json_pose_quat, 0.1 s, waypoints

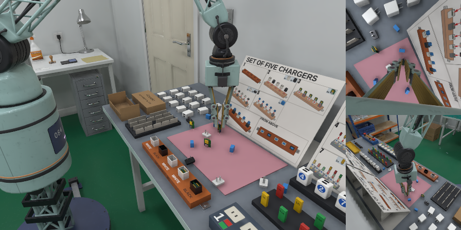R 789 -22 49, 0 0 -100, 99 -16 0, 13. Base. Camera 573 -895 536, 3 89 -45, 100 -6 -5
{"arm": {"position": [0.789, -0.022, 0.049], "rotation": [0.001, 0.761, 0.649, 0.001], "gripper": 0.013}, "base": [0.000, 0.000, 0.000]}

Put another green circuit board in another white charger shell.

{"arm": {"position": [0.772, -0.038, 0.077], "rotation": [-0.002, 0.760, 0.650, -0.001], "gripper": 0.000}}
